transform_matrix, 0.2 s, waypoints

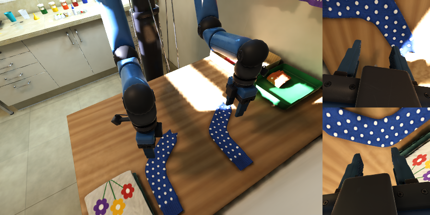R 640 -299 116, 8 -4 -100, 90 -44 9, 54. L 645 54 121, 9 -1 -100, -98 19 -9, 54. Base. Camera 876 -327 601, -60 21 -77, 43 90 -8
right matrix: 0.439 0.895 0.077 0.640 0.899 -0.437 -0.039 -0.299 -0.001 0.086 -0.996 0.116; gripper: 0.054
left matrix: -0.185 -0.979 0.088 0.645 -0.983 0.186 -0.008 0.054 -0.009 -0.088 -0.996 0.121; gripper: 0.054
base: 0.000 0.000 0.000

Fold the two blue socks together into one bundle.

right matrix: 0.447 0.894 0.044 0.657 0.895 -0.446 -0.018 -0.304 0.004 0.047 -0.999 0.115
left matrix: -0.313 -0.949 0.044 0.652 -0.950 0.313 -0.011 0.030 -0.003 -0.045 -0.999 0.119
